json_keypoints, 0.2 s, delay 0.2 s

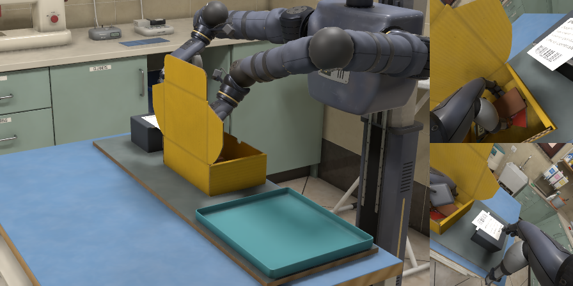R 448 -243 1038, 0 0 -100, 100 0 0, 96, tips 15 -12 123, 21 106 124, 4 106 125, -13 107 122, -28 104 102. L 520 -21 935, 0 0 -100, -100 2 0, 50, tips 15 -13 125, 24 -79 125, 7 -79 125, -10 -42 56, -22 -42 51. Base. Camera 1355 1385 1562, -49 -80 -35, -85 52 1
{"right": {"points": [447.9, -242.6, 1157.6, 389.8, -242.5, 1037.6, 505.8, -242.7, 1037.5], "thumb": [14.9, -12.0, 123.1], "index": [21.1, 105.6, 124.2], "middle": [3.9, 106.3, 125.3], "ring": [-12.6, 106.7, 121.6], "little": [-28.2, 104.4, 102.2]}, "left": {"points": [519.4, -21.1, 1055.1, 484.3, -20.2, 935.0, 554.8, -21.7, 935.1], "thumb": [15.3, -13.4, 124.6], "index": [24.0, -78.9, 125.4], "middle": [6.6, -78.8, 125.3], "ring": [-10.5, -42.3, 56.2], "little": [-22.0, -42.1, 51.1]}, "base": [0.0, 0.0, 0.000]}

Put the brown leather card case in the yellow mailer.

{"right": {"points": [448.0, -242.2, 1157.6, 389.9, -242.1, 1037.6, 505.9, -242.3, 1037.5]}, "left": {"points": [519.0, -20.7, 1053.4, 482.0, -19.9, 933.3, 556.2, -21.4, 933.4], "thumb": [15.2, -10.9, 124.6], "index": [23.8, -81.3, 125.6], "middle": [6.7, -81.0, 125.4], "ring": [-10.7, -42.5, 55.9], "little": [-21.6, -42.0, 51.1]}}
